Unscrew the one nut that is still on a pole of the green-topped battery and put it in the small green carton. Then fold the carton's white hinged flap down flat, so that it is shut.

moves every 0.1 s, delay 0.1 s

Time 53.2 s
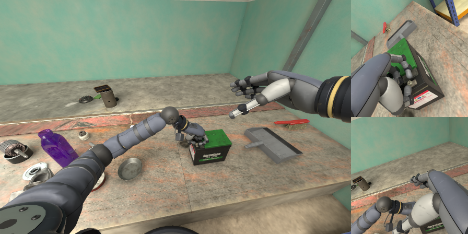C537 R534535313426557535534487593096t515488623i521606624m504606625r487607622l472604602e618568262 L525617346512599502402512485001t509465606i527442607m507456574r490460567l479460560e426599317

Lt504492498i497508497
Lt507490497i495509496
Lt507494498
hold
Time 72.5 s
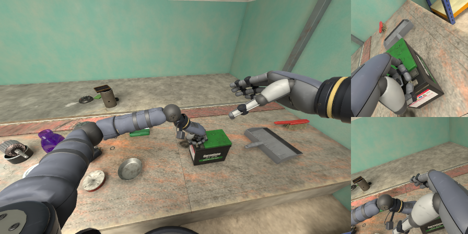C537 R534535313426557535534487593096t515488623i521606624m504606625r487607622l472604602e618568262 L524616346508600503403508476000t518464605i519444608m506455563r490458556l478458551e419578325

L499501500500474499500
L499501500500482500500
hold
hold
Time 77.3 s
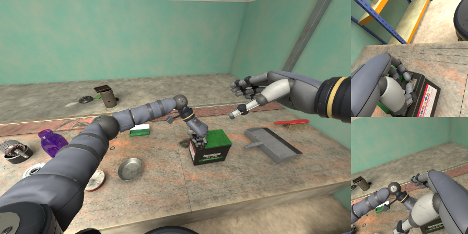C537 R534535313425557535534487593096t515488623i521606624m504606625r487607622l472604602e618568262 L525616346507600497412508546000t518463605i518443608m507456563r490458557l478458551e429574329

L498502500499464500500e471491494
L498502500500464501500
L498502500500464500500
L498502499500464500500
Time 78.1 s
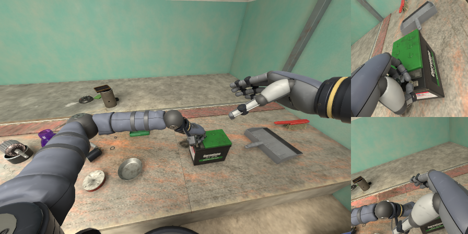C537 R534535313426557535534487593096t515488623i521606624m504606625r487607622l472604602e618568262 L524615346507600505418508443000t518464605i518444608m507455562r490458556l478458551e421571327

L500502499500472500500
L500501500500479500500
L500498500500484500500
L500495500500489500500
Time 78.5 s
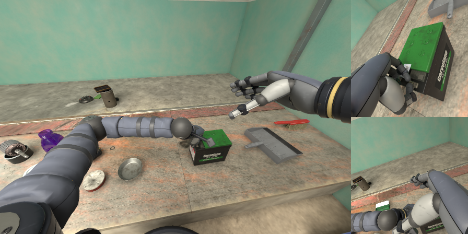C537 R534535313426557535534487593096t515488623i521606624m504606625r487607622l472604602e618568262 L524615346505600507443509418000t517464605i519444608m507455562r490458556l478458551e426574328

hold
hold
hold
L498494501501502501500
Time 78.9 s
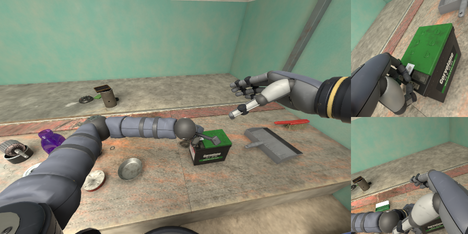C537 R534535313426557535534487593096t515488623i521606624m504606625r487607622l472604602e618568262 L524614346505600507452509413000t517464606i519444608m507455562r490458556l478458551e429574329

L493488504502504502500
L482484510504509503500
L472485517506513504500e467483493
L465491522506513504500
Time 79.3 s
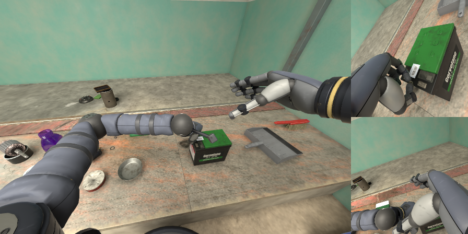C537 R534535313426557535534487593096t515488623i521606624m504606625r487607622l472604602e618568262 L520610349502599511445510417000t517464606i519444608m507455562r490458556l478458551e424571328

L461499523505512504500
L459503524505511504500
L459504525506511504500
L458505525506512504500
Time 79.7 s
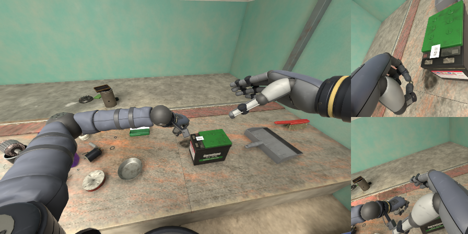C537 R534535313426557535534487593096t515488623i521606624m504606625r487607622l472604602e618568262 L503608359499598519430513430000t517464606i519444608m507455562r490458556l478458551e406566322

L457506526506512504500e468492478
L456508526506512504500e473492479
L456510526506512504500e477496480
L456513526505511504500e482497483
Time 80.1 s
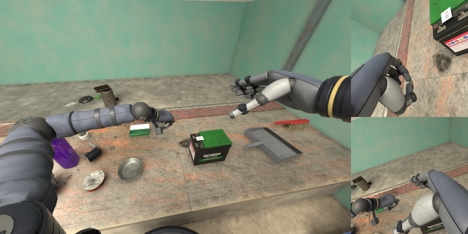C537 R534535313426557535534487593096t515488623i521606624m504606625r487607622l472604602e618568262 L484610371497596529417514445000t517464606i519444608m507455562r490458556l478458551e392563312

L456515527505511504500
L456517527506511504500
L456519526506511504500
L456520525505511504500
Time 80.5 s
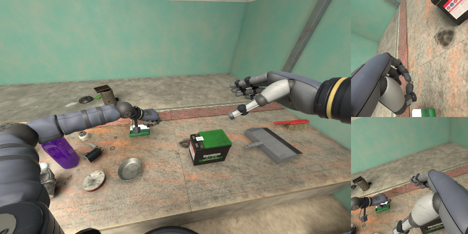C537 R534535313426557535534487593096t515488623i521606624m504606625r487607622l472604602e618568262 L465617384497593537409513461000t517464606i519444608m507455562r490458556l478458551e385563305

L457521525505511504500
L459524525505511504500
L462527523505511504500
L468531520505510503500
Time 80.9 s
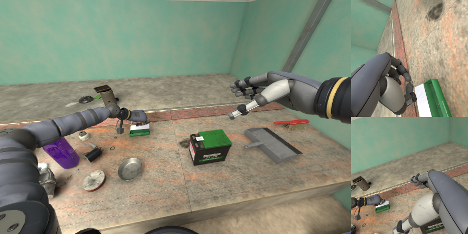C537 R534535313426557535534487593096t515488623i521606624m504606625r487607622l472604602e618568262 L443629397499589545403509479000t517464606i519444608m507455562r490458556l478458551e386569305

L474532516505509503500
L484525509504506503500
L492515504502503502500
L497506502501502501500
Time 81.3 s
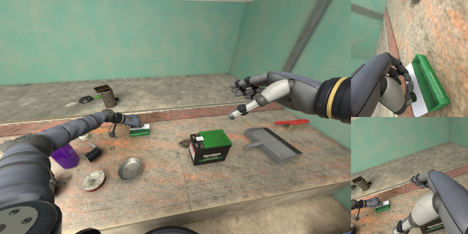C537 R534535313426557535534487593096t515488623i521606624m504606625r487607622l472604602e618568262 L434641403501587550401506491000t517464606i519444608m507455562r490458556l478458551e390576307

hold
hold
hold
L500500500
hold
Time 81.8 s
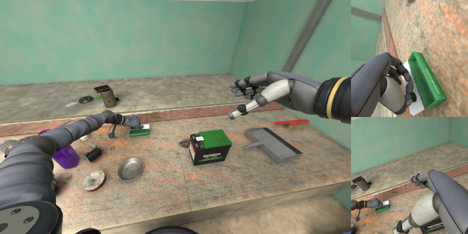C537 R534535313426557535534487593096t515488623i521606624m504606625r487607622l472604602e618568262 L433642403501587550400506492000t517464606i519444608m507455562r490458556l478458551e390577307

L501502499
L503505498t502494498r500499500e500498501
L504510498
L503513498500499500500t502493497i502508496
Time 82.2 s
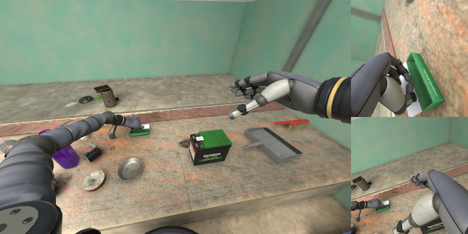C537 R534535313426557535534487593096t515488623i521606624m504606625r487607622l472604602e618568262 L434644402501587550400506492000t518464606i519444608m507455562r490457556l478458551e390577307

L502515498
L501513499
L500509500
L500505500
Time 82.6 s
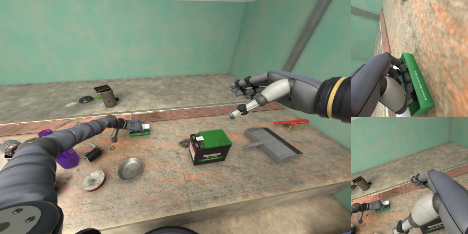C537 R534535313426557535534487593096t515488623i521606624m504606625r487607622l472604602e618568262 L435649402500587550401506491000t518464606i520445608m507455562r490457556l478458551e391579308

hold
Lt500494497
hold
Li500504498
Lt500495498
hold
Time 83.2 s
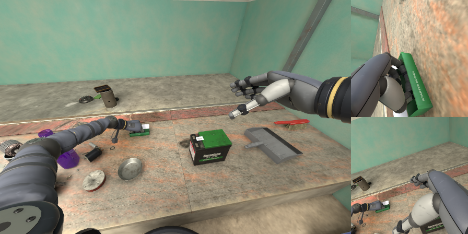C537 R534535313426557535534487593096t515488623i521606624m504606625r487607622l472604602e618568262 L435650402500587550401506491000t518460605i520449606m507455562r490457556l478458551e392580308

hold
Lt500497498i500502499m500501502r500500501l500501501
Lt500501500i500497501m500500504r500502504
Lt500506501i499491501m500503507r500502508l501503505
Lt500507502i499491502m500501506r500501504l501502505
Lt500505501i499494501m500500506r500500502
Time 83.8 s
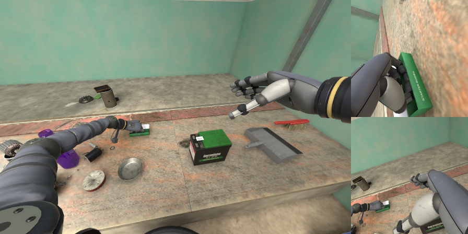C537 R534535313426557535534487593096t515488623i521606624m504606625r487607622l472604602e618568262 L435650402500587550401506491000t518463605i519443607m507457568r490459562l478461554e392580308

Lm500499505r500500502l500500502
L500496500l500500502
L500491500r500500502
L500483500500497500500r500500502l501500502
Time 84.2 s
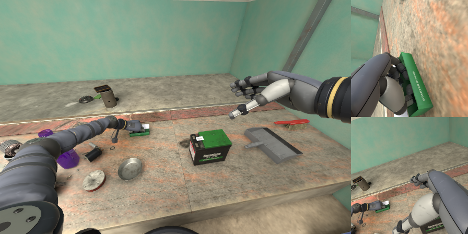C537 R534535313426557535534487593096t515488623i521606624m504606625r487607622l472604602e618568262 L435649402500587550401506491004t518466606i518439608m507456574r490459564l478461558e391579307

L500477500499493499500
L500478500499489498500r500501501l500500501
L501485501499485498500t500502500i500498500
L501492501499483498500
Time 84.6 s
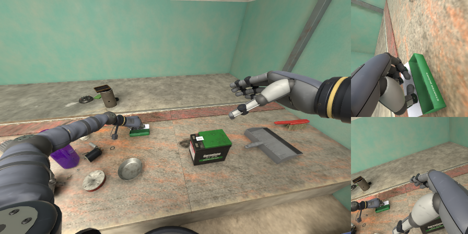C537 R534535313426557535534487593096t515488623i521606624m504606625r487607622l472604602e618568262 L435641402497587549402507481004t518467606i518439608m507456574r490459566l479461559e388574306

L500496502499482498500
L500498502499482497500t499503501i499497500
L501498502499483497500i499498500
L501499502499483498500t499505500i499496500
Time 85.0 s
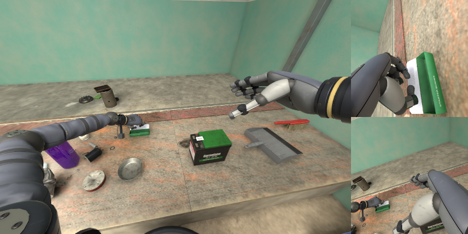C537 R534535313426557535534487593096t515488623i521606624m504606625r487607622l472604602e618568262 L434638403486588545412510453009t517470606i518436608m507456574r490460566l478461559e386568306

L501500502498483498500t500502500i500499500
L500500503499482497500t500505500i500495500
L500500503499482497500t500501500i500498500
L499499504499482498500t500506501i499494500
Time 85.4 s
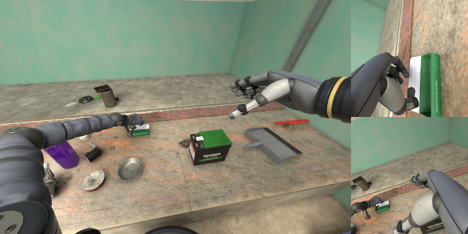C537 R534535313426557535534487593096t515488623i521606624m504606625r487607622l472604602e618568262 L434638404478590539428512432015t517474607i517432608m507456574r490460566l478461559e387569307

L500499504499482498500t500502500i500499500
L500500503499483498500t499506500i499494499
L499500503499483498500t500501499i500499499
L500500503499482498500t499506500i499494500e509502508
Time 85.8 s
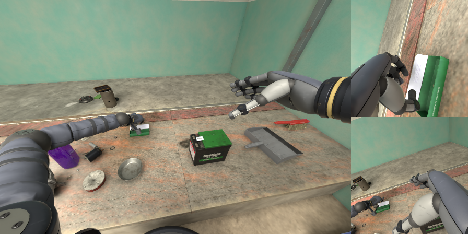C537 R534535313426557535534487593096t515488623i521606624m504606625r487607622l472604602e618568262 L434638405473591531446512417020t517478607i517429608m507456574r490460566l478461559e389571308

L500499503499482498500t499504500
L500499504500483498500
L500500503499483498500t500501500
L500501503499483498500
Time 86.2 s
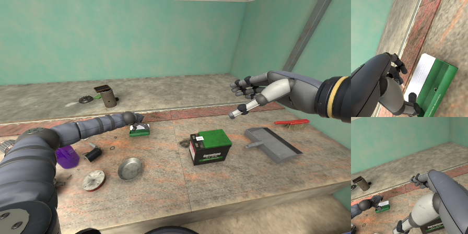C537 R534535313426557535534487593096t515488623i521606624m504606625r487607622l472604602e618568262 L434638406468592521474513404028t516483607i516423608m507456574r490460566l478461559e395573312

L499500503499483498500
L499500503499483498500
L500500503499483498500
L500500503499486498500
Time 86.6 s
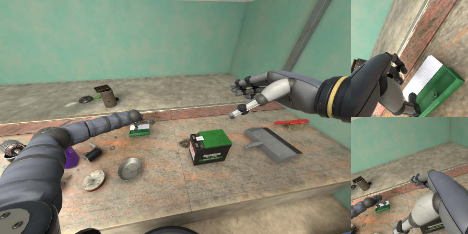C537 R534535313426557535534487593096t515488623i521606624m504606625r487607622l472604602e618568262 L433638407468594511501512401029t516483607i516423608m507456574r490460566l478461559e401576316

L500500502499491499500
L500500501500496500500
L500499500500499500500
hold
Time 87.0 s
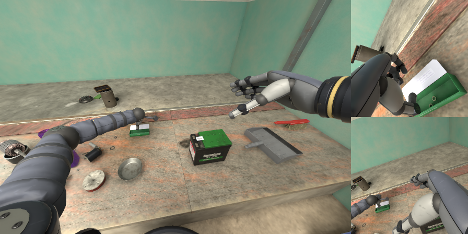C537 R534535313426557535534487593096t515488623i521606624m504606625r487607622l472604602e618568262 L433638408468595506513511401029t516483607i516423608m507456574r490460566l478461559e403576318

hold
L500505500
L500510500
L500513500
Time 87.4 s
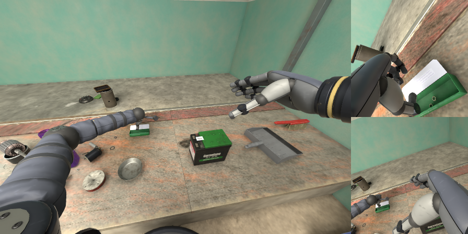C537 R534535313426557535534487593096t515488623i521606624m504606625r487607622l472604602e618568262 L433640407468595506513510401029t516483607i516423608m507456574r490460566l478461559e404577318

L500513500
L500512500
L500510499t500498500i500502500
L500506499499501500500t500497499i500503499
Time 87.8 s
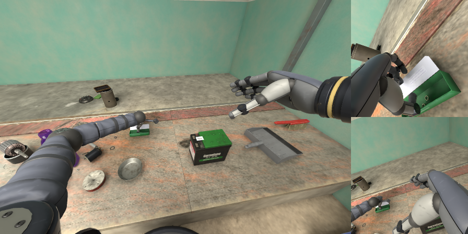C537 R534535313426557535534487593096t515488623i521606624m504606625r487607622l472604602e618568262 L433645407468595506513510401029t516483607i516423608m507456574r490460566l478461559e405580318

L500503498t500497500i500503500
L500502498501500500500i500502500
L500500497503500500500t501496499i501503499m500500498r500500498l501499498
L500499496508500501500t501494499i501506498m500500497r500500497
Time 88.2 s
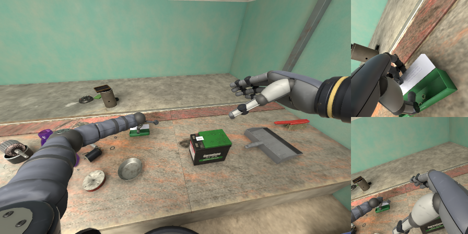C537 R534535313426557535534487593096t515488623i521606624m504606625r487607622l472604602e618568262 L434646407468595506512511401024t515480606i516426608m507456574r490460566l478461559e404580317

L500498496512499502500m500500497r500500497l501499497
L500497496514500502500t501495499i500504499m500500497r500500497e491501493
L499497496515500502500t501495499i500503500m500500497r500500497l500500498e491501493
L499497496516500502500t502496499i501503500m500500497r500500497l500500498
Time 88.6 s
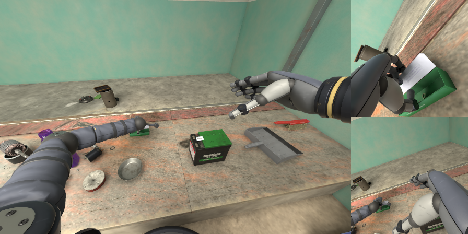C537 R534535313426557535534487593096t515488623i521606624m504606625r487607622l472604602e618568262 L434644406466592520512525404016t515475605i517432606m507456570r490460563l479460556e401580315

L501497495516500502500t501496500i500503500m500500497r500500497l500500498
L501497495516500502500t501497500i500504500m500500497l500499498
L500497495515500502500t501497500m500500497r500499497l500499498
L500498495514500502500t501497500i500504500m500500497l500499498
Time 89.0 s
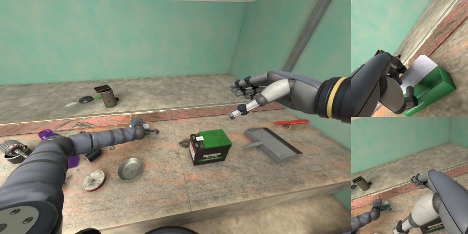C537 R534535313426557535534487593096t515488623i521606624m504606625r487607622l472604602e618568262 L434642405464583543511550414008t517469605i518436606m507456566r490460559l479459553e398584311

L501498495513500502500t501496500i500504500m500499498l500499498
L501499495512500502500t501498500i500502500m500499498r499499499
L501499495511500501500t500500501i500500501m500499500r499498500
L501500496510500501500t500500501i500500501m500500502r500499501l500501501
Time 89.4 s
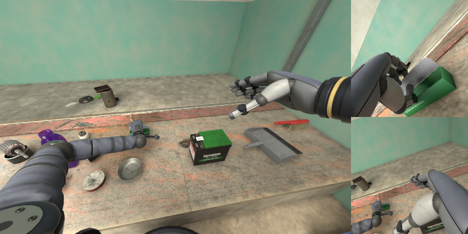C537 R534535313426557535534487593096t515488623i521606624m504606625r487607622l472604602e618568262 L434641403462572558509566425003t518465605i518440606m507455563r490459557l478458551e398587310

L500500496508500501500t500502502i500498502m500501508r500501507l501502506
L500498498498500500500t500502501m500501508r500502506
L500496499487500499500t500504501i500497501r500501504l500501504
L500492500483500498500m500500505r500500502l500500502e493482503
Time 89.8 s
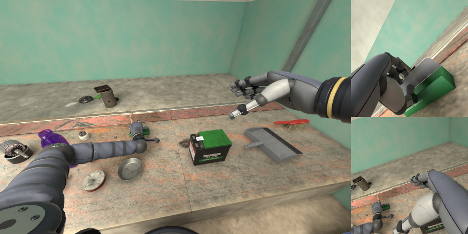C537 R534535313426557535534487593096t515488623i521606624m504606625r487607622l472604602e618568262 L434641402462570560509568427006t518467606i518438608m507456571r490459563l479460557e397587309

L500490500482500498500i499498500r500500502l500500502
L500489501482500498500t500501500r500500502
L499489503482500497500r500500502
L499491507482500497500l500500501
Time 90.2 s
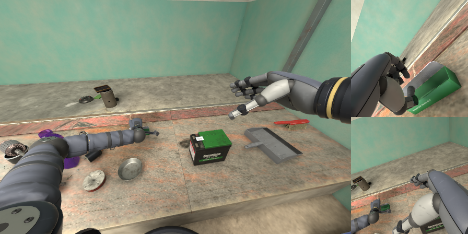C537 R534535313426557535534487593096t515488623i521606624m504606625r487607622l472604602e618568262 L434637401464585539511545411009t518470607i517436608m507456575r490459565l478460559e395579311

L499493510483500498500
L499496513486500498500
L499499514491500498500
L499503511496500499500
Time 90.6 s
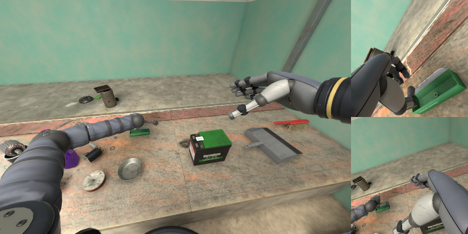C537 R534535313426557535534487593096t515488623i521606624m504606625r487607622l472604602e618568262 L434635404467592519512525404010t518470607i517435608m507456575r490459566l478460559e398577314

L500505506499500500500
L499505500
L500505497
L500506494
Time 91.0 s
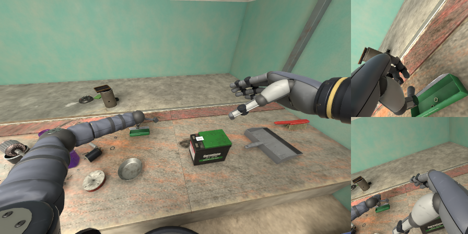C537 R534535313426557535534487593096t515488623i521606624m504606625r487607622l472604602e618568262 L433637407467593516512521403010t518470607i517435608m507456575r490459566l478460559e401578315

L501506493
L501507493
L500508495
L500508496
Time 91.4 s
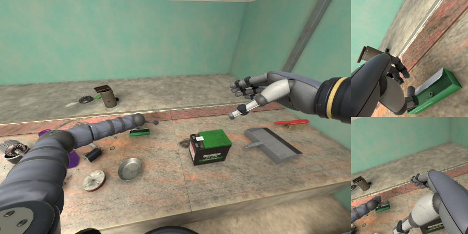C537 R534535313426557535534487593096t515488623i521606624m504606625r487607622l472604602e618568262 L434640404467593516512521403010t518470607i517435608m507456575r490459566l478460559e400579314

L500507497
L500507498
L500507499
L500505499e501498502
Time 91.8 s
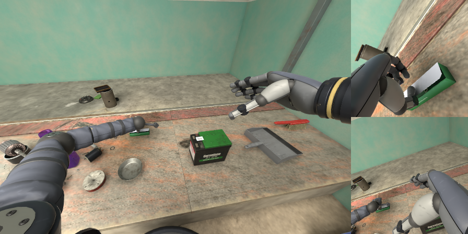C537 R534535313426557535534487593096t515488623i521606624m504606625r487607622l472604602e618568262 L434644403467593516512521403010t518470607i517435608m507456575r490459566l478460559e400580314

L500503499
L500501500
L500502500
hold
L500503500
